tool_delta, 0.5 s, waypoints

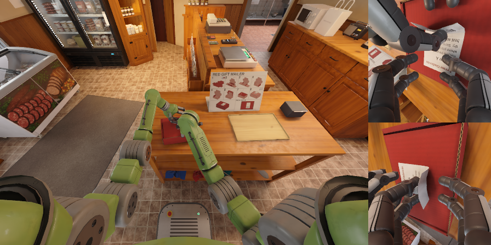R 0 632 450, -8 88 47, 15 47 -87, 30, tips 19 -23 147, 18 23 146, -18 23 147, -18 -24 147. L -14 628 529, 61 79 8, -78 61 -13, 40, tips 18 28 147, 18 -28 147, -18 -28 147, -18 27 147. Base. Head 0 52. Camera 1601, 0 79 62, 100 0 0

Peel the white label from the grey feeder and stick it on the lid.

R501515502459500500499t500501500i500500500m500500500r500503499 L501504505500501500507t500506501i500500500m500500500r500507501 B500500500
